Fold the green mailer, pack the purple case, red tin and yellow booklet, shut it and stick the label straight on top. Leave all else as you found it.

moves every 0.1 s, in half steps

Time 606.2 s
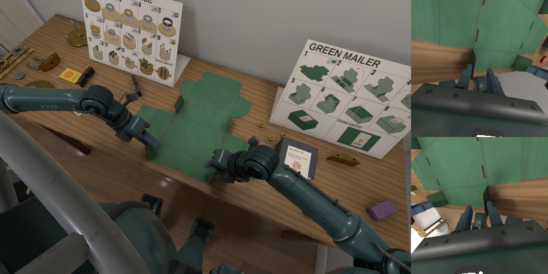C564 R508650291452586519580551468032e588606229 L462649311547586481580449467033e361602318

R458508517502500509500 L542506483496500493500
R457520518 L543520485
R460530515 L540530485
R466534513 L533534486
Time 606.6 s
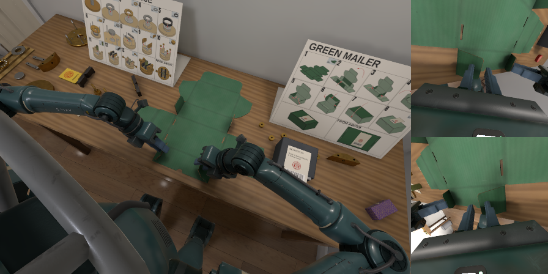C564 R499653295449584520578554469025e585610237 L471652307550584479578446468025e368605322

R476536509e489514524 L523536490
R484534506 L516536494
R493524504 L509526498
R500510500500500497500 L500508500
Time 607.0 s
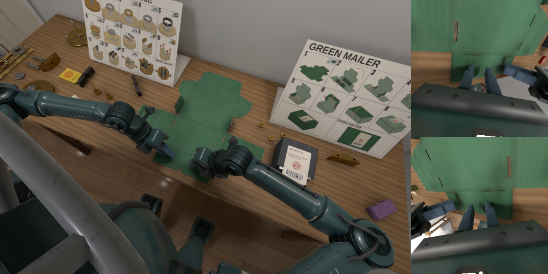C564 R496659297450584520578554469025e584612240 L475658305550584480578446468025e372609324

R514480495498500491500 L486480505502500509500
R532446487492500483511 L468446513506500519510e497456506
R549428479490500474500 L453428519510500526500e497438506
R559434475487500468523 L442432523512500530521
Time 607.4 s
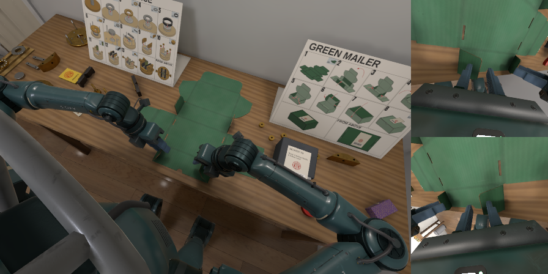C564 R502650294461590516584543466035e585605241 L468649308539591484584458466035e372601325

R563450474486500467500 L437450526513500532500
R566462480487500468540 L437464531513500532540
R566478507490500477540 L454478551509500524540
R567490537494500484540 L477490573505500517540
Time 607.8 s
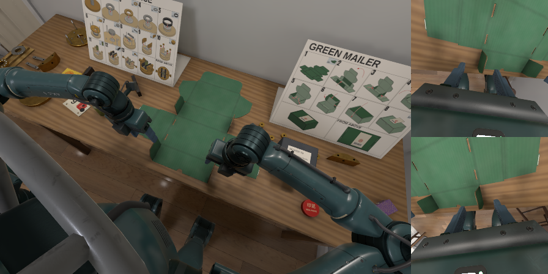C564 R516641291481598508591521463067e585596241 L456640316519598493591479463068e371593324

R568500546496500490537 L486500582502500511537
R569506545498500491500 L481506580502502509500
R572514537498500491500e503496494 L472514575505500509500
R572522531498500491500 L468524571505500509500
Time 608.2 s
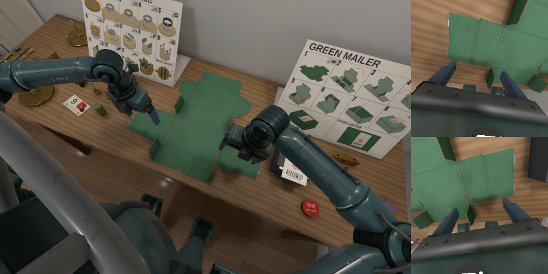C564 R529642300487599505592514463099e585596240 L453641331513599494592486462100e371594325

R563538521498500491500 L467540558505500509500
R552550512498500491500 L469550545504500507500
R531532504497500494500 L482532525503500506500
R511510500 L493510507
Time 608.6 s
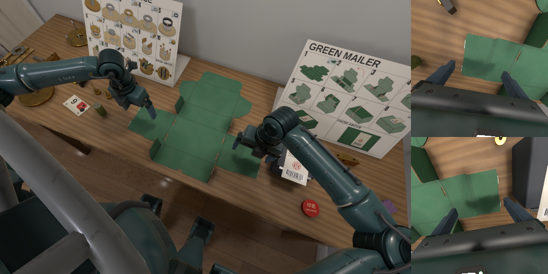C564 R543651304493600502593507463104e586598238 L446650344506600497592493462105e370596324

hold
L500500500
hold
hold
R497500500
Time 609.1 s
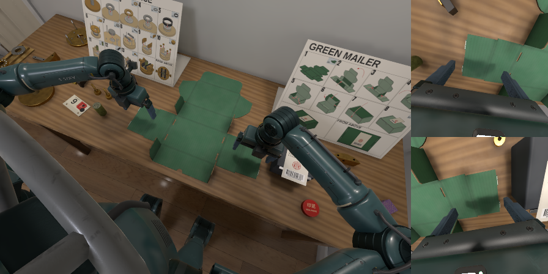C564 R543651304493600502593507463104e586598239 L446650344506600497592493462105e370596324

hold
hold
hold
R506540500 L507540499
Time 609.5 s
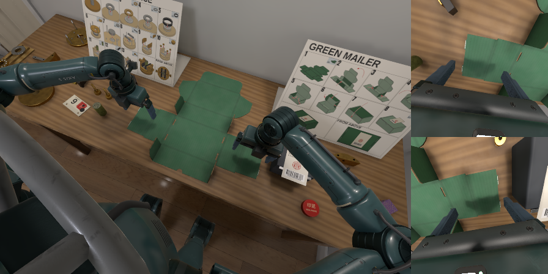C564 R543651304494600503593507463104e586598239 L446651344506600498592493462105e370596324

R508576500 L511576498e510524505
R506566500 L507566499e506516503
R500534500e499510501 L501532499
R493510501e498498504 L506510497
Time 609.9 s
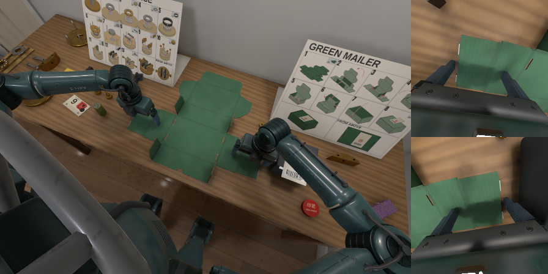C564 R544663304493600502593507463104e586603238 L447662343506600497592493462105e372600325

R490502504 L510504496
R488502505 L513504493
R488502505 L513504493
R493502504 L510504496
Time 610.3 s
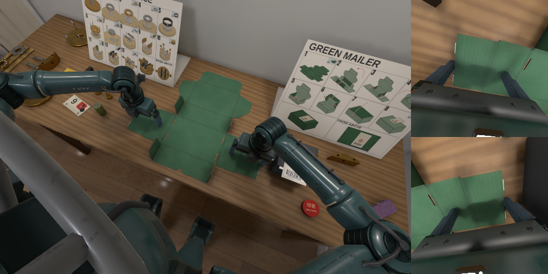C564 R542663304495600502593506463106e585603240 L449663343504600498593495462107e374600326

R494502503
R494494503 L507496496
R494484503 L507486496
R494476503 L507476496
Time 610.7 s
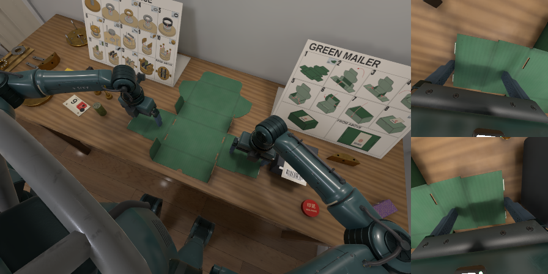C564 R542662305495600502593506463106e585602240 L449662343504600498593495462107e374599326

R491474502 L510472496
R487472504 L512472495499500496500
R486472505 L514472495
R483472505 L517472492
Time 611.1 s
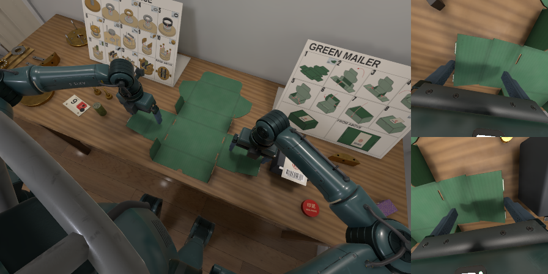C564 R541656305495600502593505463106e585600241 L450655342505600498593494463107e374597326

R481474506 L520474492
R480478508 L522476491
R477478508 L522478491
R476478509 L524480491
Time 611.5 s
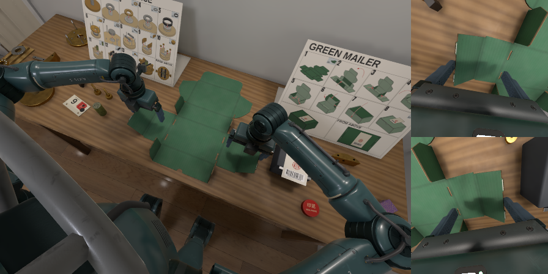C564 R537650306495600502593506463105e584598244 L454650341505600498593495463106e377595327

R481484506 L517484492
R517498492 L483498508
R555518479 L448518521
R550546481 L451546518
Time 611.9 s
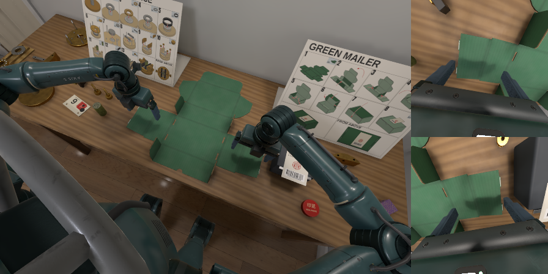C564 R543652304494600502593507463104e586599240 L448651343507600498592493463105e373596325

R524568491e508520476 L474568507
R507560499e502516493 L493560504
R496534501e500508500 L504536499
R484512504503500503500e497508506 L516512494499500496500
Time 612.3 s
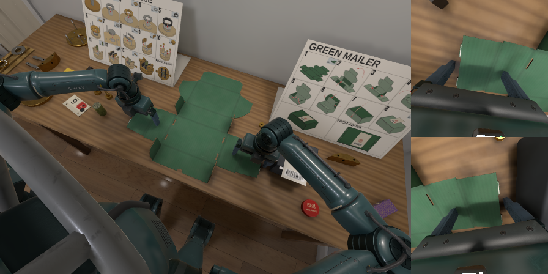C564 R544663303493600502593507463104e586602237 L447662343507600497592493462106e371600324

R478498509504500507500e498502504 L522496491497500494500
R481484509502500509500e498500504 L520484492498500491500
R486468505502500509500e501490499 L514470495498500491500
R477448508e500484506 L522448491
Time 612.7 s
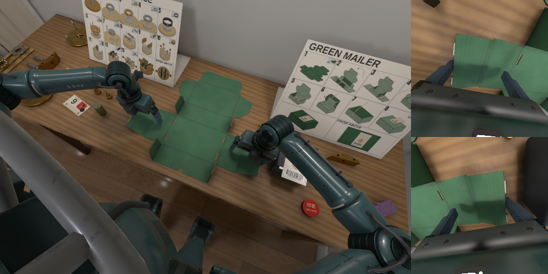C564 R540658305488599505592513463105e586602238 L450657342512599495592488463106e371600324

R467432511501500501494e493476522 L532430487499500496494
R460426515 L540424485
R454426518500500503480 L546426482499500499480
R448432521503500506500 L555432479497500497500
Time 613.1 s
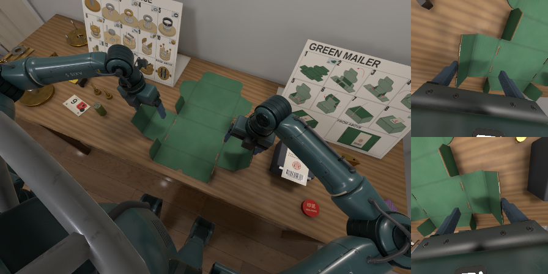C564 R532642309487599505592514463087e584596244 L459641338513599495592486463088e377594327

R444440522504498507474 L559440478498500491473
R445454521504498513500 L556454478495500486500
R450470519505500517469 L550468481492500483469e522490507
R450484519508500520500 L550482481491500481500
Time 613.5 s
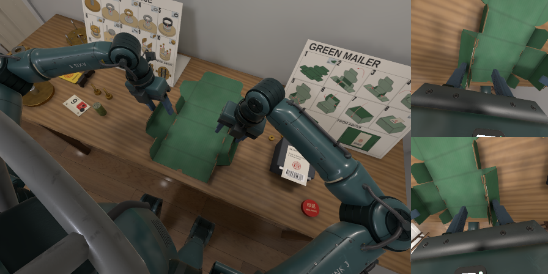C564 R520633313477597509590525464054e580593251 L471632334523597490590475464054e384591330

R448494521509500522472 L552494479491500478472
R448508521510500523500 L552510479491500476500
R457514518509500522500 L543514482494500479500
R500492500501500504500 L500492500499500496500
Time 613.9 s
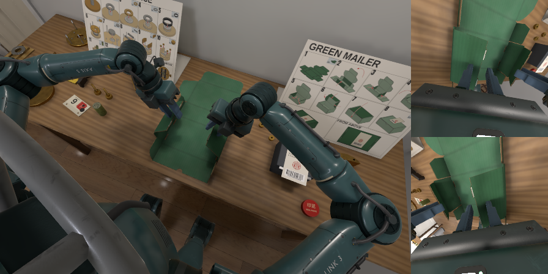C564 R510634317463592515585540466030e579598253 L480633330536592485585461466030e386595330

R546464482494500484510 L454466518506500516510
R558454477490500474500e505452490 L442454523510500526500
R545464481490496471522 L451464515512500527500e503460497
R513480493495472477500 L462494483513500520490e496470496
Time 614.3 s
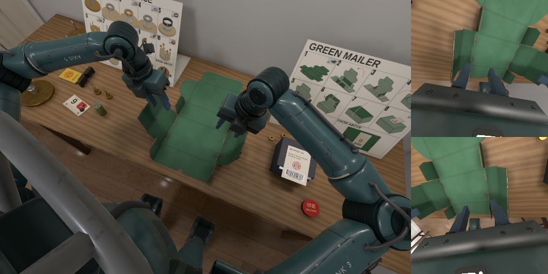C564 R521625313480598508592521468053e579590252 L470625333520598493591479463039e385588330

R480496505502446487500 L472524449515500513500
R466508510505434490500 L474540437515498510500
R466512510505432490500 L478538435515498508500
R467516509505432490500 L480536434515500508500
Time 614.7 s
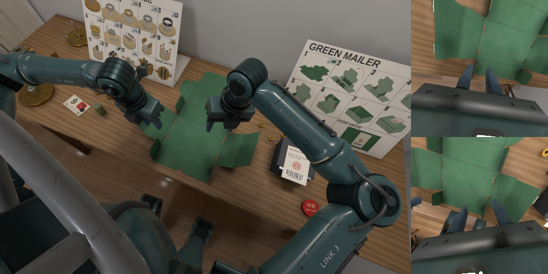C564 R513627315485599502598514517056e574589260 L464633319513599505592490462030e383587329

R469518507505434490500 L477538434514500509500
R469520507505432490500 L479538433514500509500
R470520506505432490500 L481534438512498508500
R471522507505432490500 L486522461507498505500e523496504
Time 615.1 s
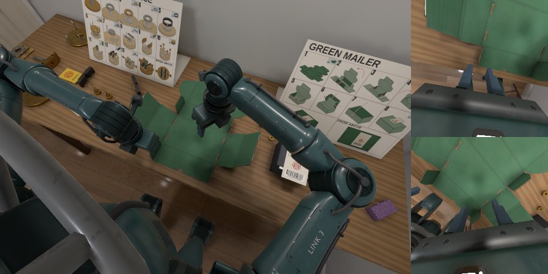C564 R507631316493600499577506564056e567591268 L459641305507599516593499462030e388587330

R473524506505434490500 L495508488501500501500e506492500
R473524506505434490500 Le501496499
R473522506503436492500
R484514504502460496500 L500498500500500500500
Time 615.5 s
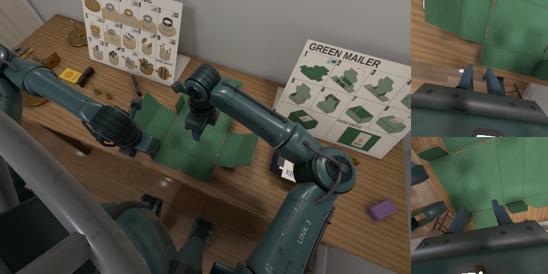C564 R501636318500600500539501592056e561592273 L459641305507599516593500462030e388587330

R496506501
hold
R500500500
R500506500
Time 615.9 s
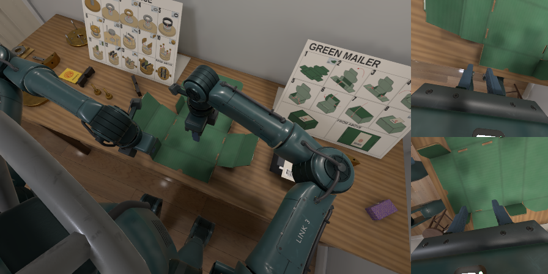C564 R501637318500600500537500593056e561592273 L459641305507598516593500462030e388586330

R503542500e504516499
R506582500e509532495 L501506501
R507602499 L503532506
R506598500 L502556509500502500487
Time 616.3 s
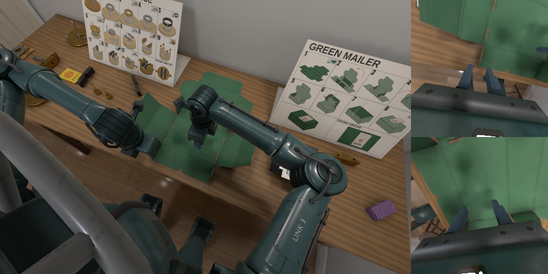C564 R502655318500600500537501593056e562599272 L459646306507599516593500462030e388589331

R503580500 L505556509
R501560499 L505544506500500500473
R501532499 L503522503
L500506500
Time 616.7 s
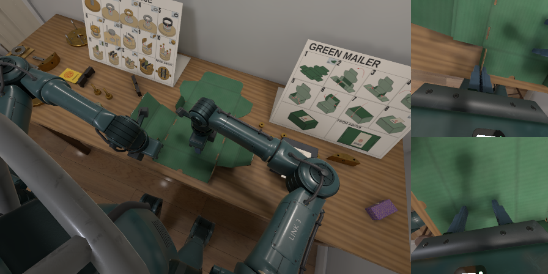C564 R502664317499600500537500593055e562605272 L460653307507598516592500462002e389594331

hold
L500500503
L507492513
L513482523
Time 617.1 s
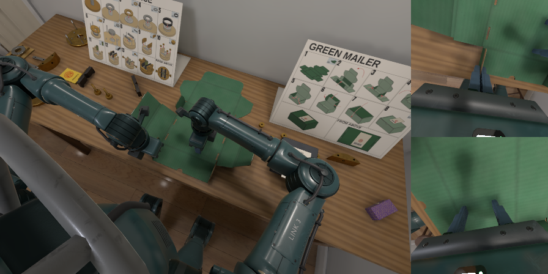C564 R502664318500600500538500593055e562606272 L461653308506599514592500461002e389594331

L518474535
L521474540503498497500
L521480540494498500500
L520484539483498505500
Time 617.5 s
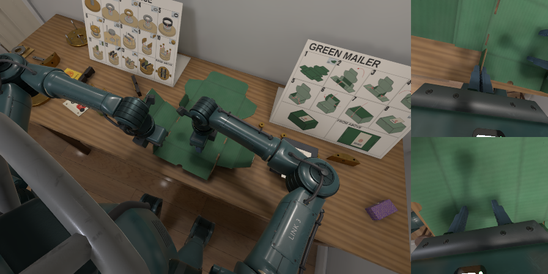C564 R503663318500600500538500593054e562605272 L463649315502600508592501460003e390592331

L520490536467496511500
L518496535454494515500
R495514494 L518502535448494518500e542514507
L518510535450496519500
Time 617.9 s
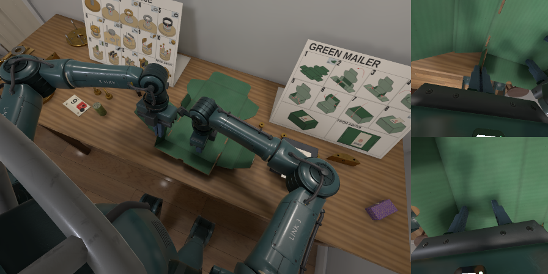C564 R503664318500600500537500593054e562605272 L466648320490597477592500460003e396594333

L517520533451496521500
L514530530451496521500
L510536523451496521500e572530499
L506540516458496520500e572518496
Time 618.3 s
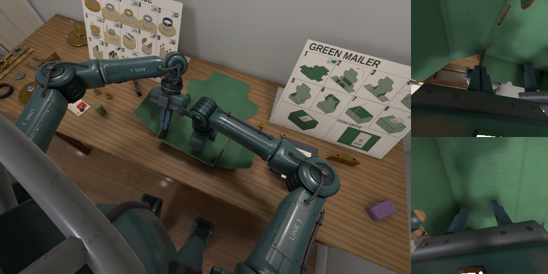C564 R503664318500600500537500593054e562605272 L469648327476578442592499460003e412599333

L504534507477496513500e544514495
L500526497494498505527
L498522491
hold
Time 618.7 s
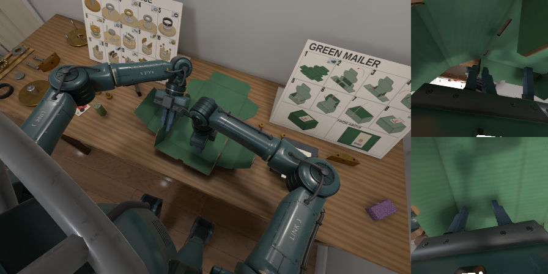C564 R503664318500600500537500593054e562605272 L469653327472569433592500461016e418601332

hold
hold
hold
L501494504
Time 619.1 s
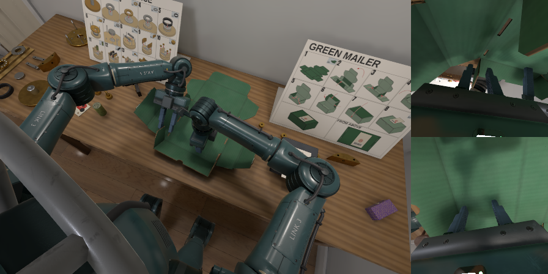C564 R503664318500600500537500593054e562605272 L469653327472570434592500462030e418601332

L502470517506500497500e499462501
L506442533514500495500e503428500
L510432543520500492500e499426496
L514438550523500490500e503440494
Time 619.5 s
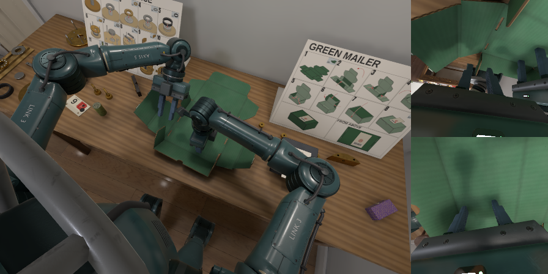C564 R503664318500600500537500593054e562605272 L471640335476578442592500462030e418589332

L520460563526500490500
L528482575526500490500
L532504579524500491500
L534520581524500491500
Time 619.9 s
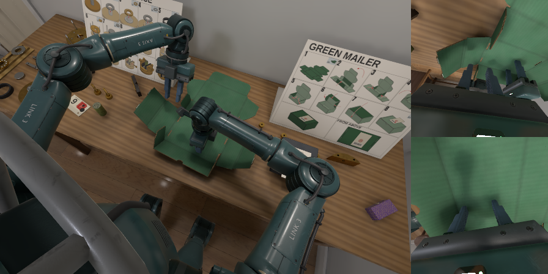C564 R503664318500600500537500593055e562605272 L477637351483589458593500462030e424584331

L534532578526500490500
L533538571526502490500
L517548536
L501558501504500499487
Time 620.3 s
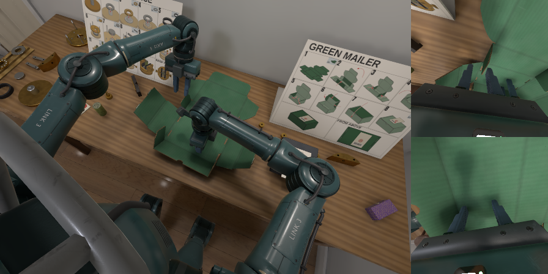C564 R503664318500600500537500593055e562605272 L483646362488595471592500461030e433589328

L496554487
L496550484500500500473
L498552483
hold
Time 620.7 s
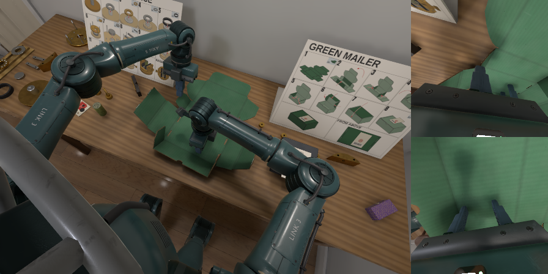C564 R502664318500600500537500593055e562605272 L481649363489596475593501463000e429589330

R499514499500500500500
L511536474
L508524465
L506514451
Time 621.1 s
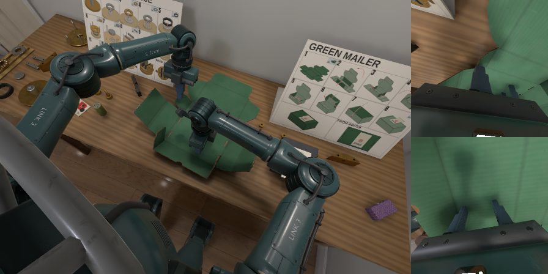C564 R502664317500600500537500593056e562605272 L481650361488596474593501462000e428590330

L496500452
L487488463499500499500e460476507
L487486468509500495500
L490494471520500492500
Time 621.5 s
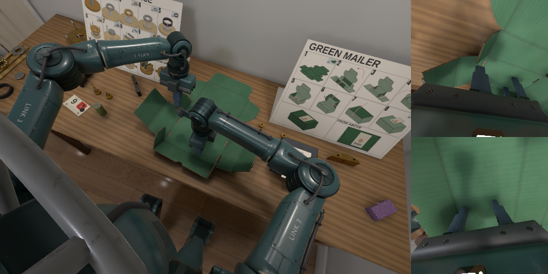C564 R502664317500600500537500593056e562605272 L479648350490597478592500462000e419585332

L488500473536500486500
L488502475547500481500
L490504474552500477500
L491508473553502478500
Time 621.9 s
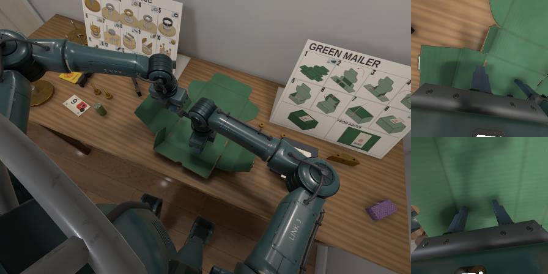C564 R502664317500600500537500593056e562605272 L476649345505599515593501462000e402577331

L491512473553502478500
L491516473553500478500
L491520476553500478500
L494520479549500479500
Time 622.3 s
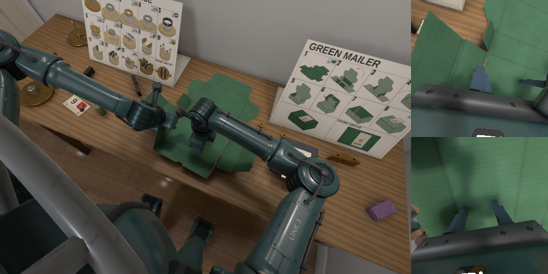C564 R502664317500600500537500593056e562605272 L474652339521583552592501462000e397575330

L499510490530500486500
L501504499
hold
hold
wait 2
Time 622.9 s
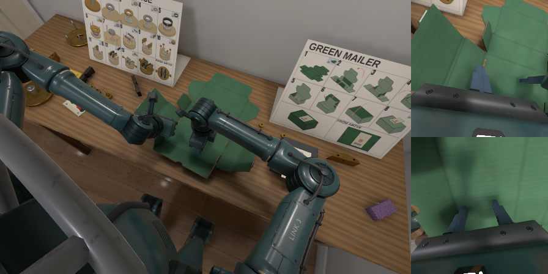C564 R502664317500600500537500593056e562605272 L474653338524576560593500462000e398578331

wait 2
L500502503
hold
L500502503
hold
R500510503500500500522 L501496501496500501534
R500496503 L499468499484500506500
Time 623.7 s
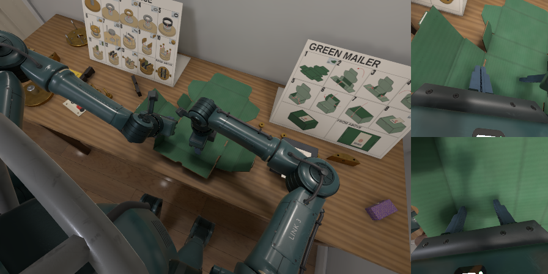C564 R502664318500600500537500593061e562605272 L474653338524577559593500462001e398577330

R499482499500502500500 L497440500471500513500
R501482499500512500500 L504438510464502517500
R507498499500522500500 L510454526461502517500
R507516502500518500500 L514474539460500515500
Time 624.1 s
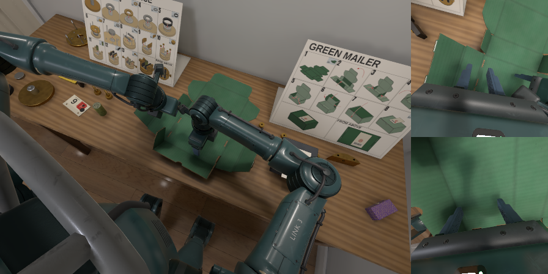C564 R503662317500600500547500588078e562604272 L475640342513593534592501461034e395569327

R501524501500506500500 L519486545460500515500
R497516500500496500500 L522498545460502515500
R496510498500490500500 L522506548460502518500
R496510496500486500500 L521512549461500517500
